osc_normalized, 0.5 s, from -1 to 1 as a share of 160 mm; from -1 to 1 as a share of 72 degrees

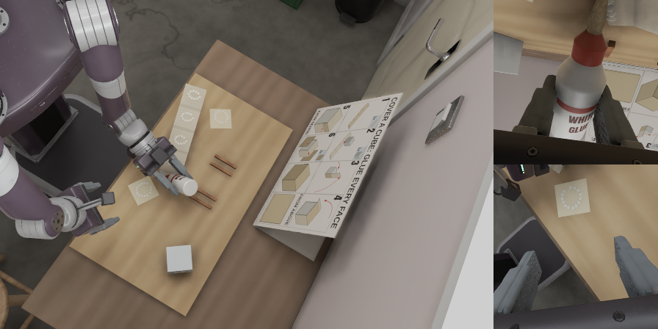R 394 -219 137, 10 46 -88, 87 -47 -15, 80. L 510 -68 77, 89 -18 -43, 19 98 0, 41. Base. Camera 661 -338 1136, -3 36 -93, 86 48 16

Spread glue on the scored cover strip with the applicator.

[0.000, 0.000, 0.000, 0.000, 0.000, 0.000, -0.71, -0.001, -0.002, 0.046, 0.000, 0.000, 0.000, 0.35, 0.000, 0.000, 0.000]
